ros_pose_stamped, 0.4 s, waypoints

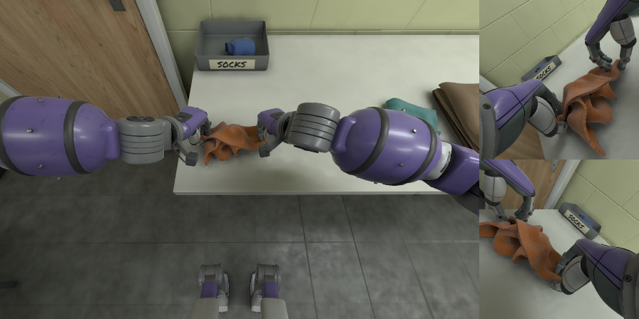R 454 -70 817, 4 2 -100, 95 31 4, 14, tips 15 32 125, 21 59 126, 4 62 125, -12 61 122. L 466 103 820, 18 -7 -98, -92 33 -19, 15, tips 15 -30 124, 21 -60 126, 4 -60 125, -12 -60 122. Base. Head 0 62. Camera 163 0 1253, 47 0 -88, 0 -100 0
right_pose: {position: {x: 0.4540, y: -0.0702, z: 0.8167}, orientation: {x: 0.587, y: 0.809, z: 0.019, w: 0.012}}
right_gripper: {position: 0.0136}
right_thumb: {thumb_x: 0.0155, thumb_y: 0.0321, thumb_z: 0.1247}
right_index: {index_x: 0.0209, index_y: 0.0592, index_z: 0.1255}
right_middle: {middle_x: 0.0041, middle_y: 0.0621, middle_z: 0.1252}
right_ring: {ring_x: -0.0122, ring_y: 0.0608, ring_z: 0.1220}
left_pose: {position: {x: 0.4658, y: 0.1029, z: 0.8199}, orientation: {x: -0.572, y: 0.815, z: -0.080, w: 0.054}}
left_gripper: {position: 0.0150}
left_thumb: {thumb_x: 0.0154, thumb_y: -0.0301, thumb_z: 0.1241}
left_index: {index_x: 0.0211, index_y: -0.0605, index_z: 0.1258}
left_middle: {middle_x: 0.0044, middle_y: -0.0597, middle_z: 0.1253}
left_ring: {ring_x: -0.0121, ring_y: -0.0605, ring_z: 0.1216}
base: {forward: 0.0000, left: 0.0000, turn_left: 0.000}
head: {pan: 0.002, tilt: 1.083}

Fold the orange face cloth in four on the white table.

right_pose: {position: {x: 0.4567, y: -0.0698, z: 0.8151}, orientation: {x: 0.587, y: 0.809, z: 0.019, w: 0.012}}
right_gripper: {position: 0.0000}
right_thumb: {thumb_x: 0.0155, thumb_y: 0.0403, thumb_z: 0.1239}
right_index: {index_x: 0.0210, index_y: 0.0494, index_z: 0.1251}
right_middle: {middle_x: 0.0041, middle_y: 0.0541, middle_z: 0.1252}
right_ring: {ring_x: -0.0122, ring_y: 0.0511, ring_z: 0.1220}
left_pose: {position: {x: 0.4685, y: 0.1023, z: 0.8192}, orientation: {x: -0.572, y: 0.815, z: -0.074, w: 0.053}}
left_gripper: {position: 0.0000}
left_thumb: {thumb_x: 0.0155, thumb_y: -0.0353, thumb_z: 0.1241}
left_index: {index_x: 0.0211, index_y: -0.0519, index_z: 0.1249}
left_middle: {middle_x: 0.0044, middle_y: -0.0516, middle_z: 0.1253}
left_ring: {ring_x: -0.0121, ring_y: -0.0524, ring_z: 0.1216}
base: {forward: -0.0001, left: -0.0002, turn_left: 0.000}
